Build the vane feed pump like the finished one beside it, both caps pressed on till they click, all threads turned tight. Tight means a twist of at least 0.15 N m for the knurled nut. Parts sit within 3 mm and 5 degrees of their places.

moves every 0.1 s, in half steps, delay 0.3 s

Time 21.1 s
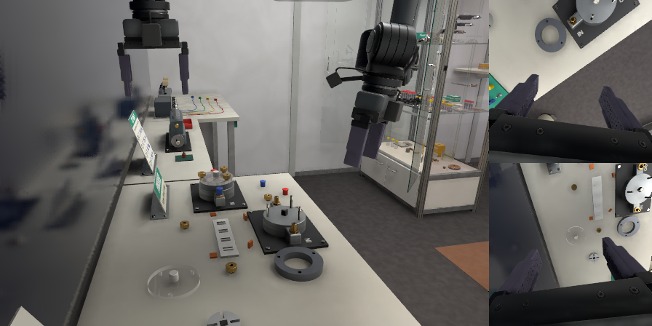C519 R458525427500600500598500518094e435390456 L556558420484599498560511580094e600519502

hold
B500501498
B500502492
B501504484
B502507476
B502510469
B503512462
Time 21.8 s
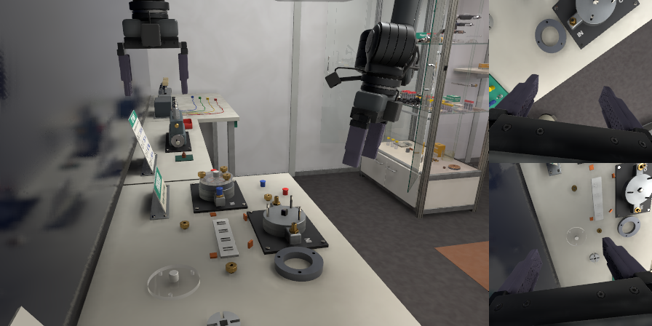C519 R456525430500600500599500515094e434390459 L554558420484599499562511578094e601519501

B503513455
B504515449
B504517443
B505518437
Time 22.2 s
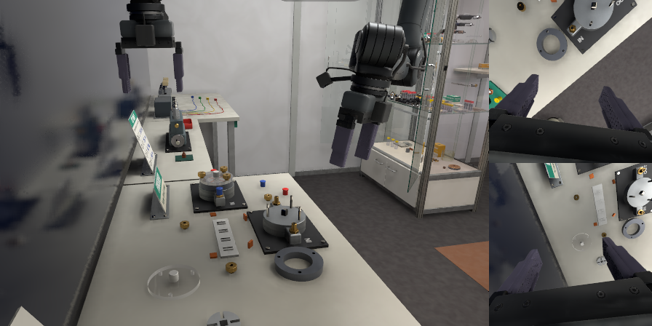C519 R451525443500600500600500503094e433390473 L548558420484599501571511569094e604519495

B505519433
B505521428
B506522425
B506523422
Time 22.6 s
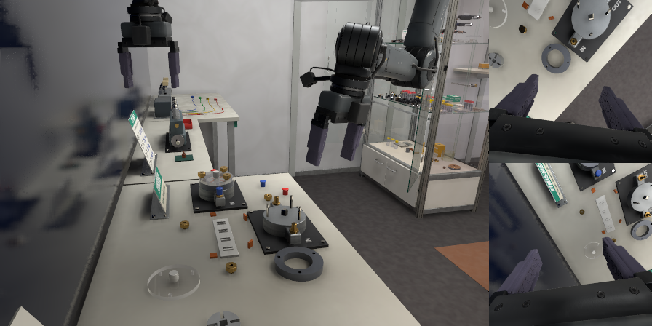C519 R447525463500600500599500483094e435390496 L537558422485599504584511554094e606519484

B506523420
B506524419
B507524419
B507524419
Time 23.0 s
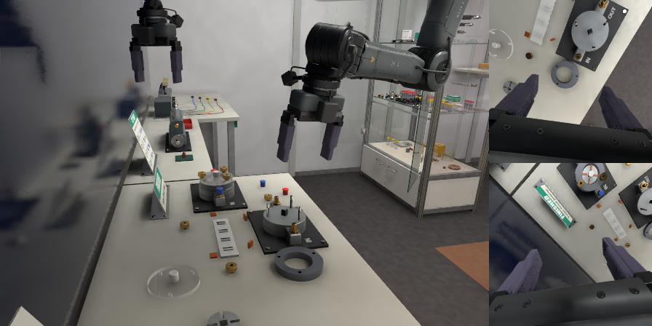C519 R448525489500600500591500459094e444390523 L525558427486599507594511532094e607519471

B507523420
B506522421
B506522423
B505521427
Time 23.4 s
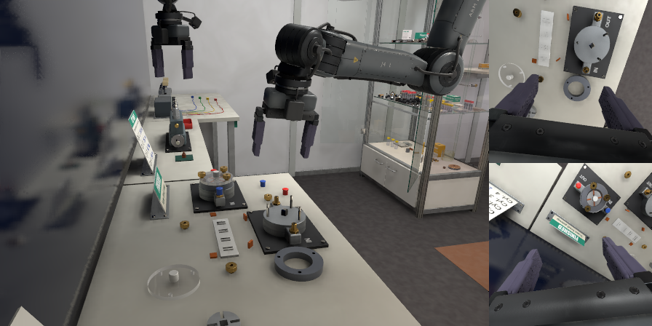C519 R454525514500600500578500438094e459390548 L514558435488599511599511507094e605519457

B505520431
B505519437
B505518441
B504516447
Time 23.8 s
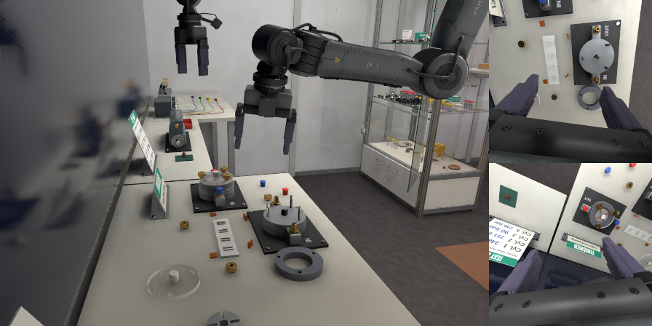C519 R464525533500600500565500424094e478390568 L507558444491599513599511488094e600519446

B503513453
B503511459
B502510466
B501508474
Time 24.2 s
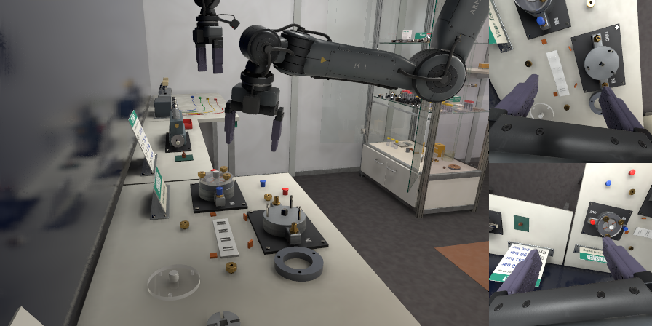C519 R476525548500600500550500413094e495390578 L502558452493599514595511470094e594519438

B501506482
B501503490
hold
hold
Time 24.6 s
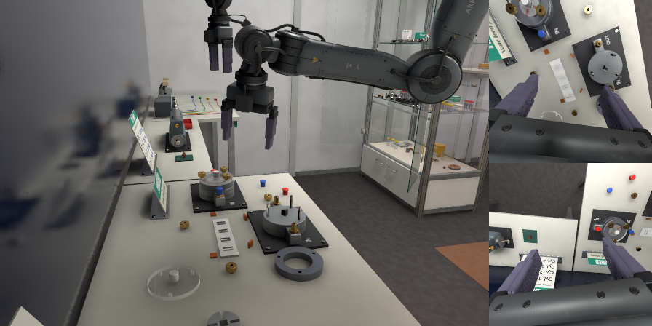C519 R482525553500600500544500410094e504390583 L501558456494599515592511463094e591519435

hold
hold
R500502500 L500502500
R500512500e500512500 L500512500e500512500
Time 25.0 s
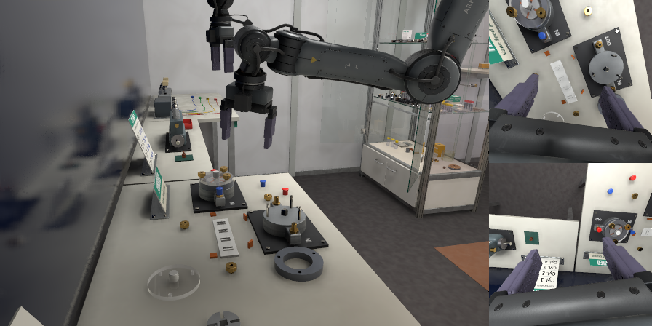C519 R482525553500600500543500410094e504390583 L501558456494599515592511463094e591519435

R500528500e502528501 L500528500e500530500
R500542500e500542500 L502542501e500542500
R500550500e496548500 L500550500e501542503
R500550500e495550502 L500550500e501540503
R501544498e497544501 L500544500e502540501
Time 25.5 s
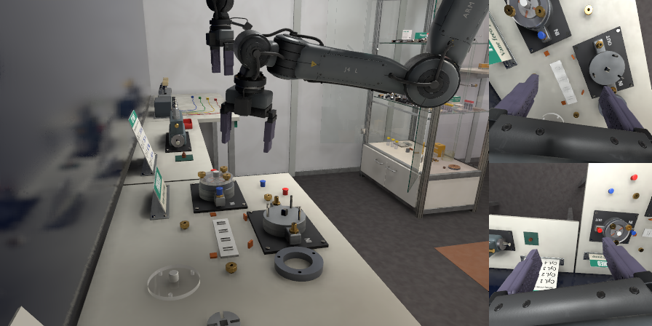C519 R482530553500600500543500410094e504396583 L501562456494599515592511463094e591524435

R500538500e502538501 L500538500e500540500
R500528500e507530499 L500528500e497540496
R500514500e508516497 L500514500e497528496
hold
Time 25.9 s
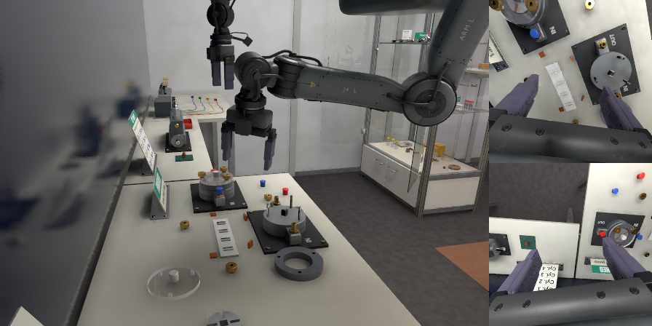C519 R482541553500600500543500410094e503406583 L501574456494599515592511463094e591533435

hold
hold
hold
hold
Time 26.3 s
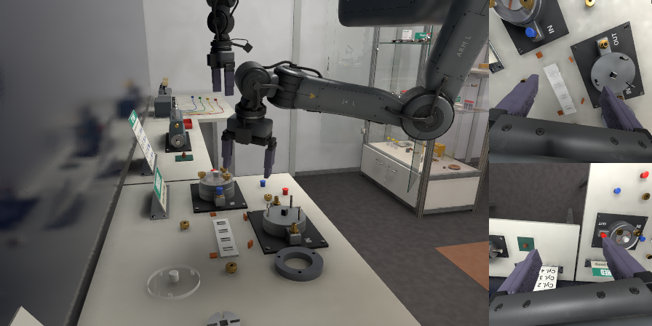C519 R482543553500600500543500410094e505408583 L501576456494599515592511463094e591537435

L499500497
L501502494499504502500
L502506487498510504500
L502510481497514505500
L501512474496518509500
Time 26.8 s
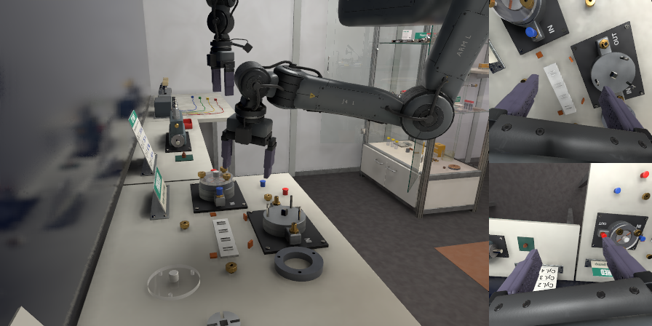C519 R482543553500600500543500410094e505408583 L501576456494599515592511462094e591537434

L502516468493524510500
L505520462492528512500
L505520456490532515500
L509520449488538516500
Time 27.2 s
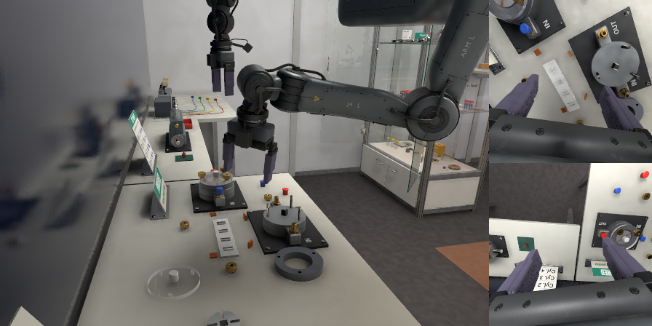C519 R482543553500600500543500410094e505408583 L501578451490599513586515451094e595538433

L512520443484542515500
L514520438481546516500
L517520433479550516500
L520518430476554517500e551502487
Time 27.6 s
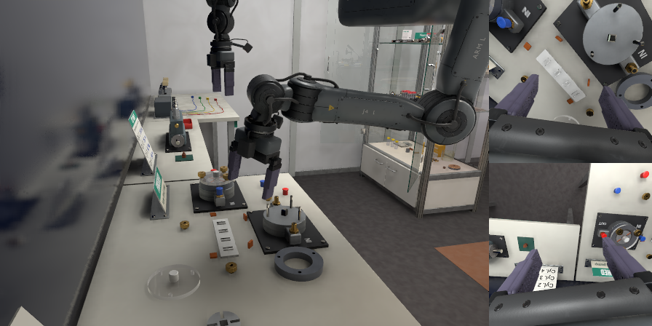C519 R482543553500600500543500410094e505408583 L503583439481598508564518426094e603539431

L522514426472558518500e554500488
L525510425467562518500e557498483
L528506423464566516500e560496477
L531502426460568514500e560492476
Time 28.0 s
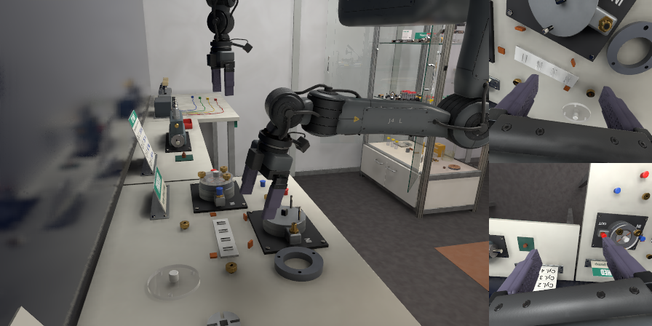C519 R482543553500600500543500410094e505408583 L506586426472596501532511406094e614539428

L533498431457570511500e560490476
L536498435455574507500e558488472
L535496437451576505500e557486469
L536492444449578504500e555482469
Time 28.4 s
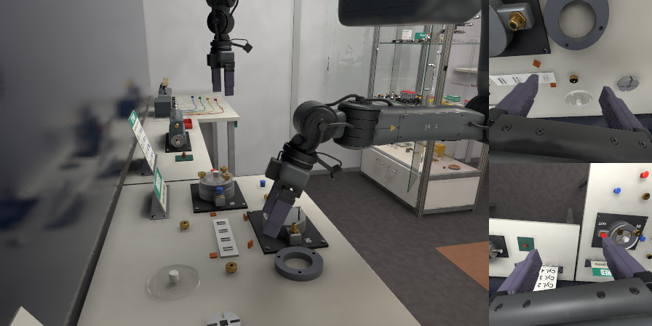C519 R482543553500600500543500410094e504408583 L514587407458590491475479405094e627538423

L534488452448580502500e555480469
L533484458448578502500e550478469
L533482463447578499500e550476469
L534480470447578499500e548474470
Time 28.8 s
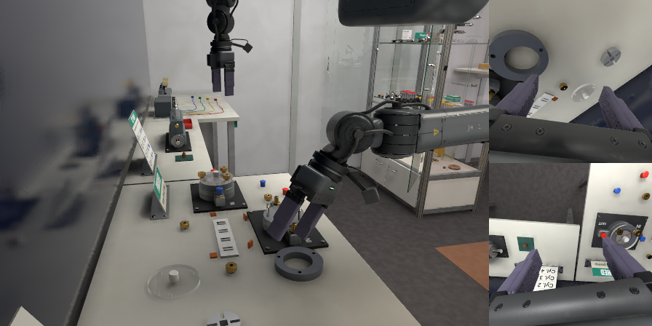C519 R482543553500600500543500410094e504408583 L522586395448584486430449450094e639534416

L533478478449576500500e545472471
L532478484452574499500e541472471
L529478490453572500500e535472473
L527480495453570500500e534472474
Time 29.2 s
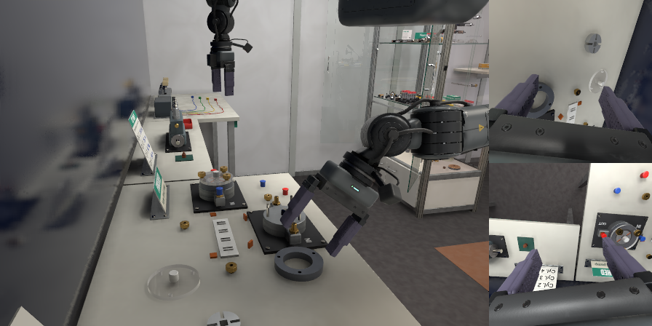C519 R482543553500600500543500410094e505408583 L528582388440579487420441511094e650528409

L529480500456566499500e531472473
L528480502460562501500e527472475
L524482505463558502500e524474478
L523484509468554502500e521476479
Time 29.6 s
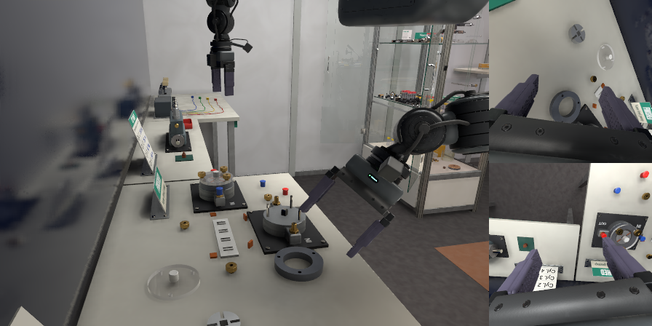C519 R482543553500600500543500410094e505408583 L535577387435576493442457569094e658522403

L523484509471550501500e517476479
L521486508475544501500e516478481
L518490509479538501500e512482484
L515490510481532502500e511486487
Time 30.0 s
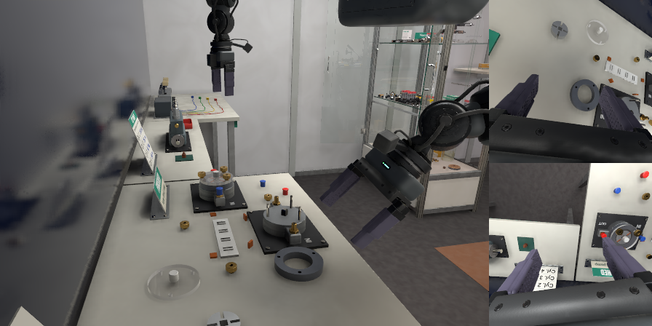C519 R482543553500600500543500410094e505408583 L540573388433574502480479596094e663516398

L512492508484526501500e509488491
L511496505488520501500e506490492
L505496503493514501500e503492493
L504498502
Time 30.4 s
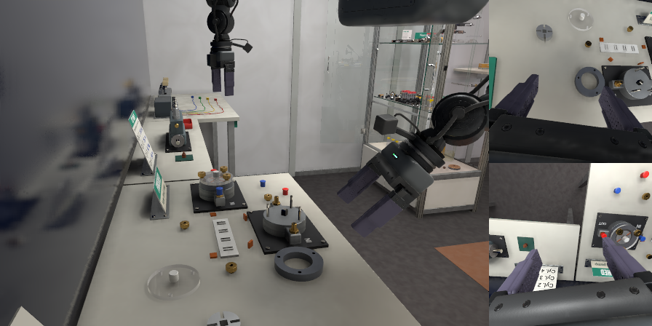C519 R482543553500600500543500410094e505408583 L544570390434574509508495600094e665513395

L501498503500502500500
hold
hold
hold
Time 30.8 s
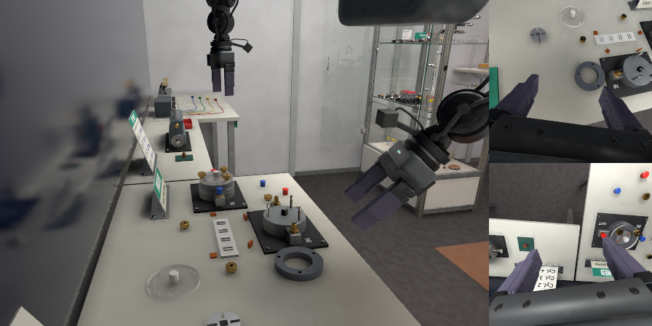C519 R482543553500600500543500410094e504408583 L546570390434574511516500599094e666512394

Re506510516
Re514528540
Re519540553
Re519546553
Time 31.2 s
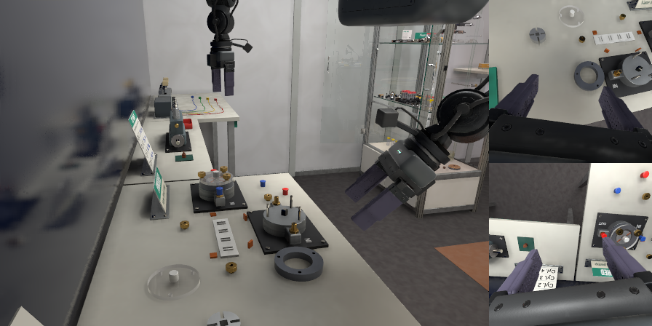C519 R482543553500600500543500410094e505409584 L546570391434574511517500599094e666512394

Re520550552
Re520552547
Re520554543
Re518554537
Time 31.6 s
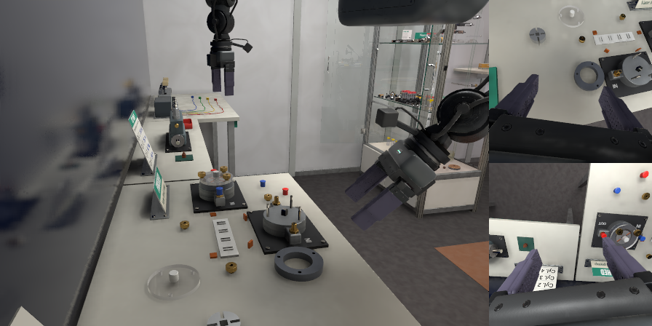C519 R482543553500600500543500410094e509419596 L546570391434574511517500599094e666512394

Re517556535
Re515554529
Re513554524
Re514552522
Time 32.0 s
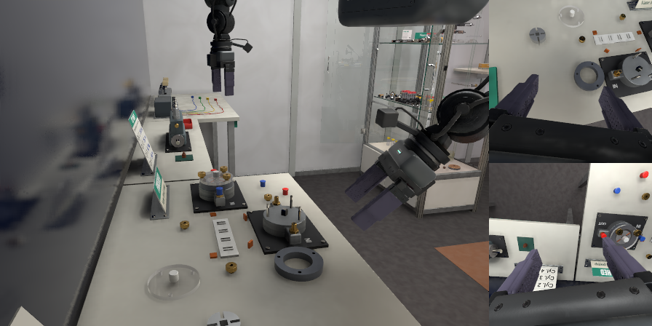C519 R482543553500600500543500410094e513431605 L546570391434574511517500599094e666512394

Re512546517
Re509538513
Re505532507
Re505526507
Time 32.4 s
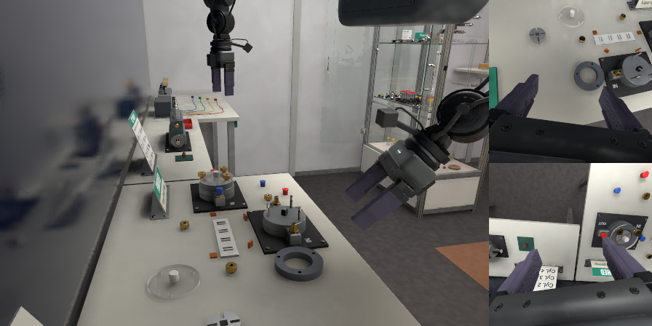C519 R482543553500600500543500410094e516442609 L546570391434574511517500599094e666512394

Re505524504
hold
Re503514504
hold
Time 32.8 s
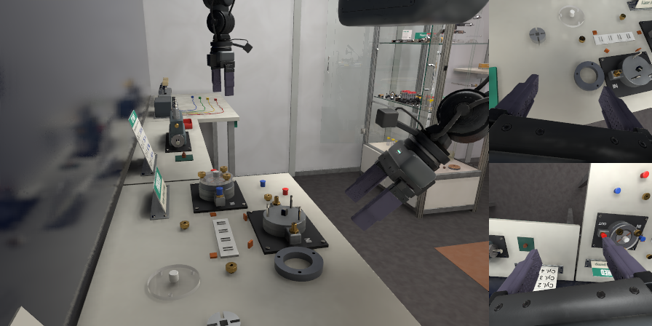C519 R482543553500600500543500410094e518448611 L546570391434574511517500599094e666512394

Re501514503
R503502499500496500460
R505504494500484500460
R511514492500466500460
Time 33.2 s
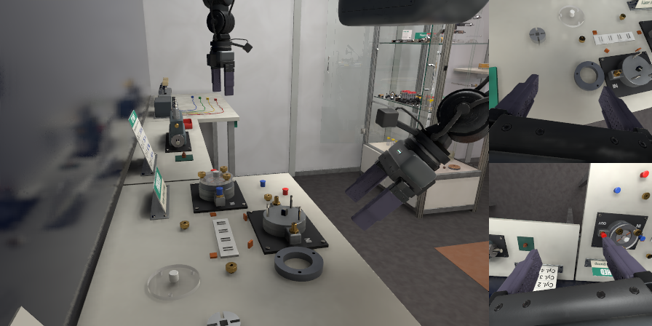C519 R482543553500600500543500410094e518450611 L546570391434574511517500599094e666512394

R519522484500440500460
R526530479500420500460
R527534475500410500473
R529534476500406500500
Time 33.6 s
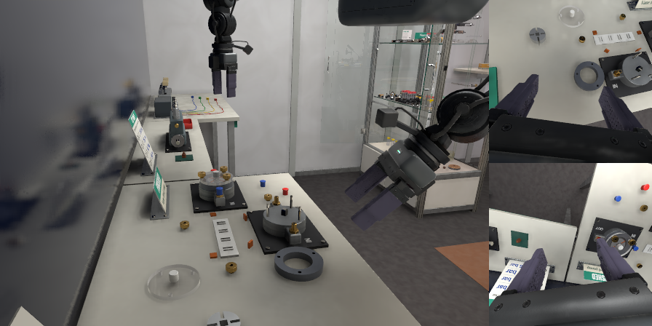C519 R485547550500600500572500430056e517452611 L546570391434574511517500599094e666512394

R527536475500404500500
R526536477500406500500
R526536477500406500500
R528536478500404500500
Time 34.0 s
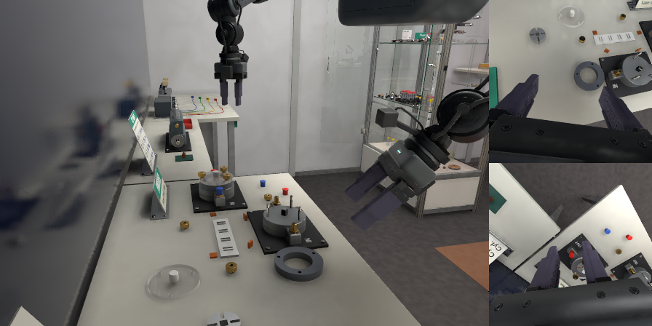C519 R491554546500600500599500486036e515459609 L546570391434574511517500599094e666512394

R527536475499404502500e488530488
R527536475499406502500e486526487
R526536477500406500500e487532485
R526538477500406500500e492538485
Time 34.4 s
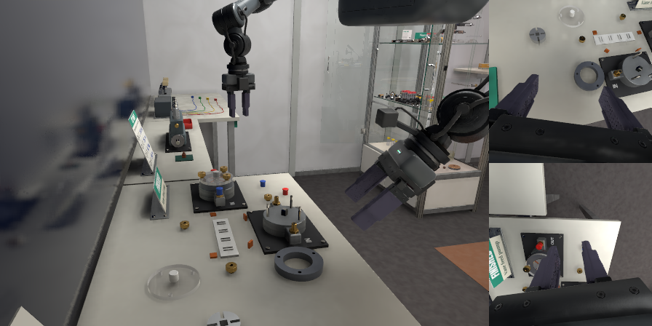C519 R497563540500600500578500563036e512467607 L546570391434574511517500599094e666512394

R526538477500406500500
R526536477500404504500
R525536476498406513500
R523534475497408516500
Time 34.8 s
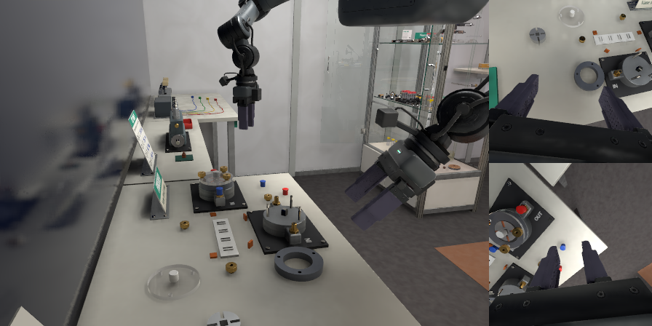C519 R503570535500600500526500597036e510475603 L546570391434574511517500599094e666512394

R522532477496414518500
R521530475491420518500
R525534470487440518500
R527538466483464521500
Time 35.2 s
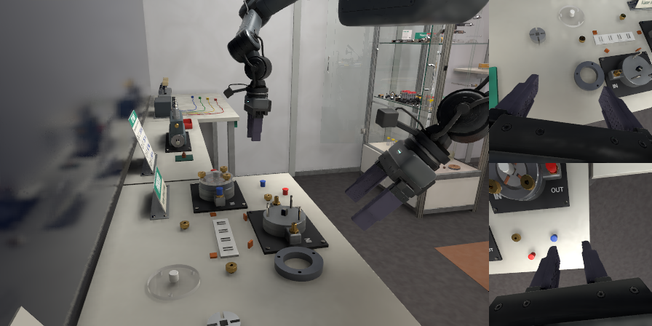C519 R508578530490599495458500591036e511479603 L546570391434574511517500599094e666512394

R530540465482478520500
R531540464480488519500
R531538464479494521500
R531536464479500521500
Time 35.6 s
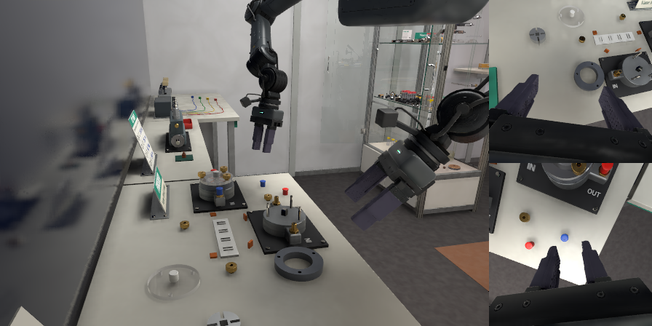C519 R515588522479595478429500571036e517481606 L546570391434574511517500599094e666512394

R537538460479502521500
R547540447475500526500
R551532445474500527500
R540516457479500521500
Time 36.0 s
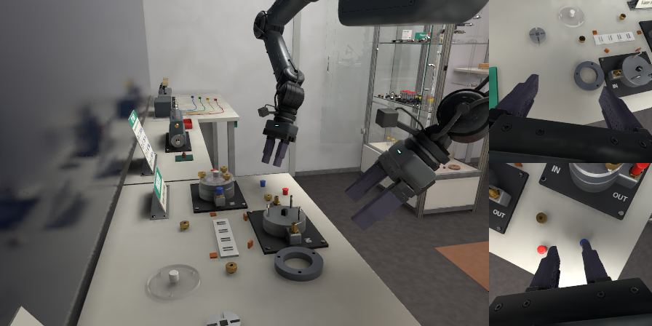C519 R522595514467588466429500570036e525495604 L545570391434574511517500599094e666512394

R524504474487500514500e526538477
R508500488
hold
hold
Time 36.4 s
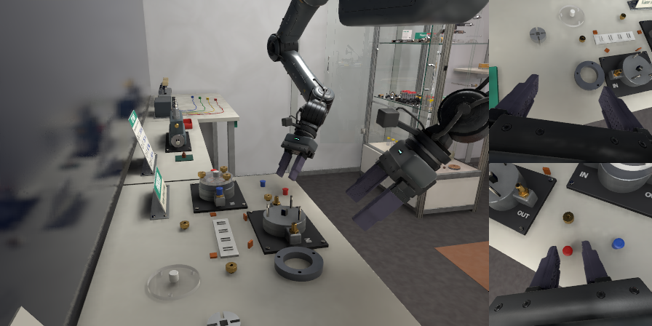C519 R531600505454576453428500570036e536509597 L546570391434574511517500599094e666512394

R495508493
R489518486
R488526483
R491532487500502500500
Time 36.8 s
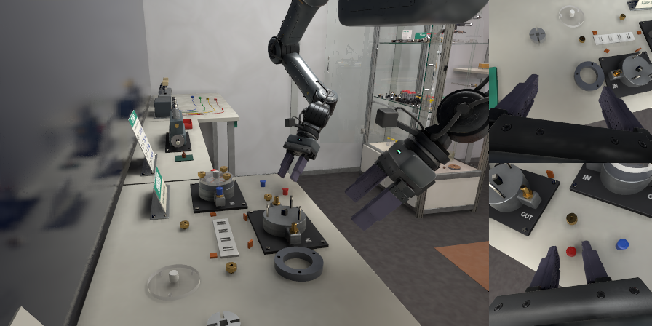C519 R530600504454576453428500570036e536511596 L546570391434574511517500599094e666512394

R495530493
R498522499
R499512502
hold
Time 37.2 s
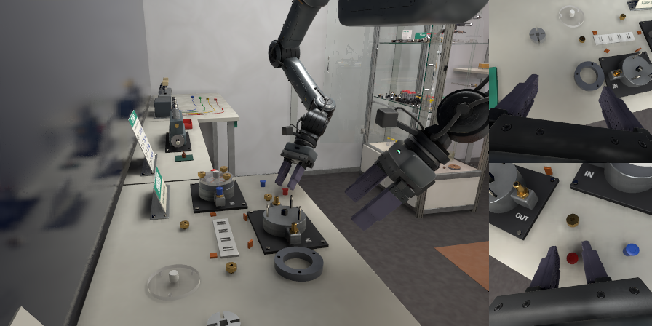C519 R528607501454575454429500571036e536514593 L546570391434574511517500599094e666512394

hold
R500498500500500500464
hold
R500500500
hold
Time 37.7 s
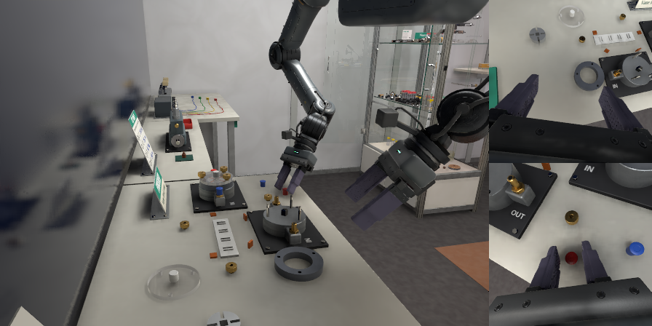C519 R528608501454575453429500570036e537515592 L546570391434574511517500599094e666512394

hold
hold
hold
hold
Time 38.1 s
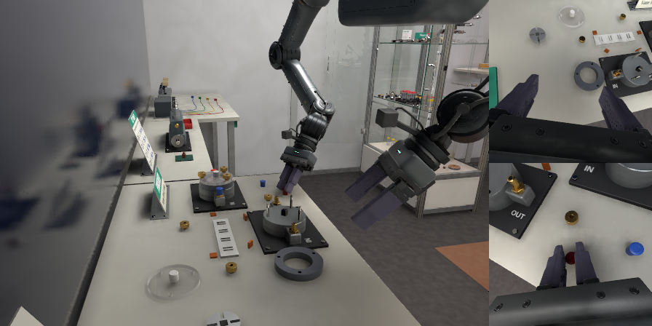C519 R528608501454575454429500570017e537515592 L546570391434574511517500599094e666512394

R501484498
R498466490500498500500
R490452464500490500500
R480440435500484500500
R473438412500480500500 L499500497
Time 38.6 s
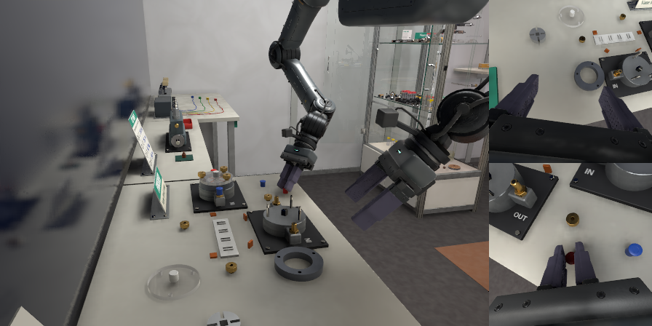C519 R528604500454575453429500570017e536514593 L546570391434574511517500599094e666512394

R472446400498478499500
R471454398498478499500
R473464407500480500500
R480478431500486500500
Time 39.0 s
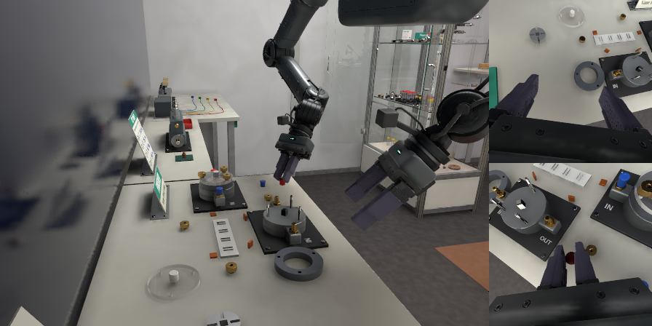C519 R523592483461575447419500559017e529514590 L546570391434574511517500599094e666512394

R488490456500492500500
R494496480
hold
hold
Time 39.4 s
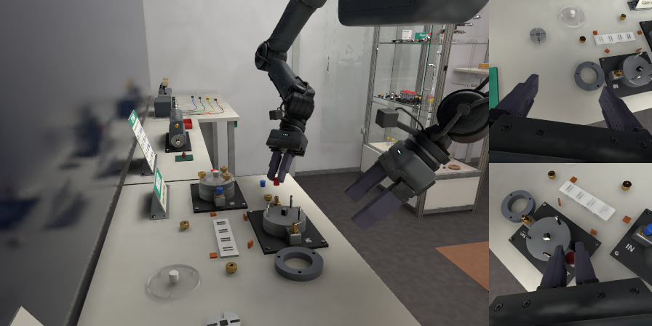C519 R518586467467575443413500550017e523517582 L546570390434574511517500599094e666512394

hold
hold
R502514501
R504526502
R505528503
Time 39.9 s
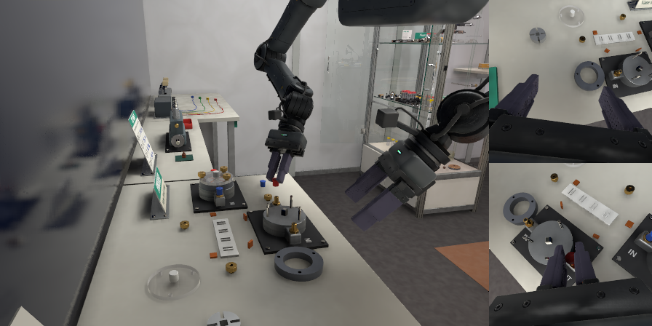C519 R518586466467575443413500550017e523517581 L546570391434574511517500599094e666512394

R503526504
R502524501
R500522500
R500526500
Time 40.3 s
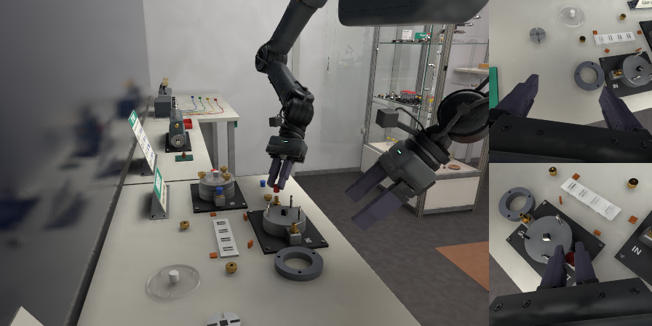C519 R519592467467575443413500550017e524519580 L546570391434574511517500599094e666512394

R502532501
R502532501
R502526501
R502526501
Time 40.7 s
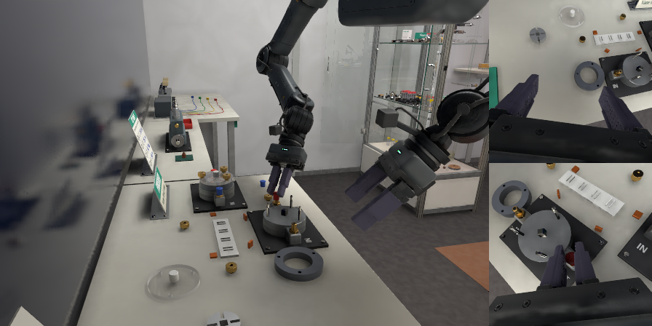C519 R519598467467575443413500550017e525520579 L546570391434574511517500599094e666512394

hold
R501524503505500498500
hold
hold
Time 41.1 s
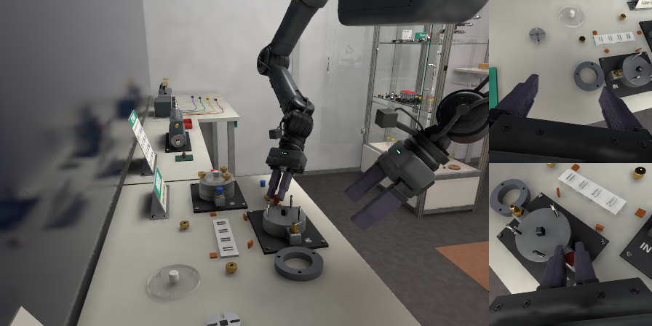C519 R518599466467574442413500550017e525521578 L545570391434574511517500599094e666512394

R502510501
R502500501
R502496501
hold
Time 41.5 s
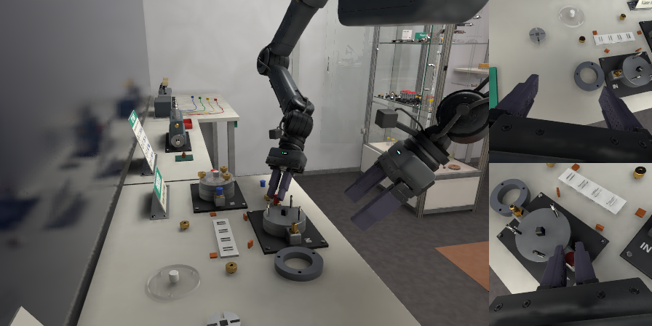C519 R518599466467575442413500550017e525521578 L545570390434574511517500599094e666512394

hold
R502496501500500500510
R502496501500500500506
hold
hold
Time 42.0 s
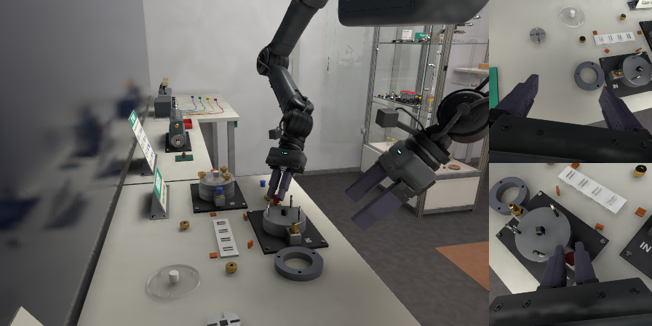C519 R519599466467576443413500550017e525521578 L546570390434574511517500599094e666512394

R499500502
hold
hold
hold
